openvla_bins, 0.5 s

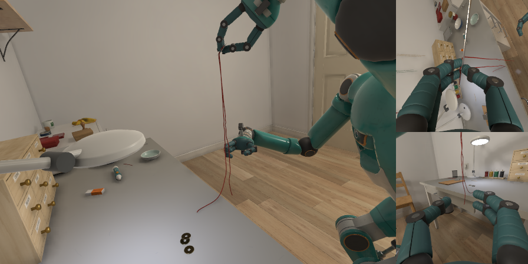R 148 76 800, -32 27 -91, -94 2 34, 40, tips 0 -29 145, 12 28 146, -12 28 146. L 66 -214 546, -65 56 52, 74 63 23, 0, tips 0 6 144, 12 -4 147, -12 -5 146. Camera 395, -13 -94 -30

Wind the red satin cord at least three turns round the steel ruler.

123 142 114 128 128 128 81 128 128 128 128 128 128 128 128 128 128 128 128 128 128 128 0 128 128 128 128 128 128 128 128 128
